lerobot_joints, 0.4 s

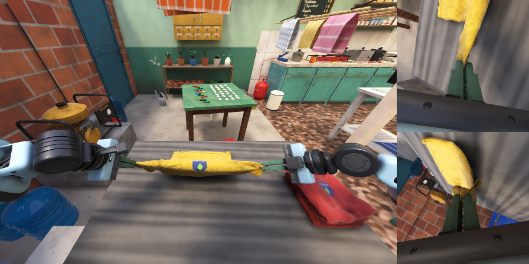R joints 107 74 -87 117 103 -36 109, 513 -236 158, 41 66 -63, -83 -2 -56, 4. L joints 114 66 -87 126 66 -61 -28, 518 238 163, 53 -26 -81, -84 -1 -54, 2. Torso joints 390. Base. Head 0 36. Camera 208 0 529, 81 0 -59, 0 -100 0
{"right_j1.pos": 107.3, "right_j2.pos": 73.8, "right_j3.pos": -86.9, "right_j4.pos": 117.5, "right_j5.pos": 102.8, "right_j6.pos": -36.4, "right_j7.pos": 109.2, "right_grip.pos": 3, "left_j1.pos": 113.5, "left_j2.pos": 66.0, "left_j3.pos": -86.6, "left_j4.pos": 126.3, "left_j5.pos": 65.9, "left_j6.pos": -61.3, "left_j7.pos": -28.2, "left_grip.pos": 2, "t1.pos": 389.9, "forward.pos": 0.0, "left.pos": 0.0, "turn_left.pos": 0.0, "pan.pos": 0.1, "tilt.pos": 36.1}

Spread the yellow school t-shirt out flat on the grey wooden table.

{"right_j1.pos": 102.5, "right_j2.pos": 79.0, "right_j3.pos": -89.7, "right_j4.pos": 125.7, "right_j5.pos": 96.1, "right_j6.pos": -33.8, "right_j7.pos": 115.0, "right_grip.pos": 6, "left_j1.pos": 108.1, "left_j2.pos": 70.1, "left_j3.pos": -88.6, "left_j4.pos": 134.4, "left_j5.pos": 60.9, "left_j6.pos": -61.4, "left_j7.pos": -23.1, "left_grip.pos": 0, "t1.pos": 389.9, "forward.pos": 0.0, "left.pos": -0.2, "turn_left.pos": 0.0, "pan.pos": 0.1, "tilt.pos": 36.1}
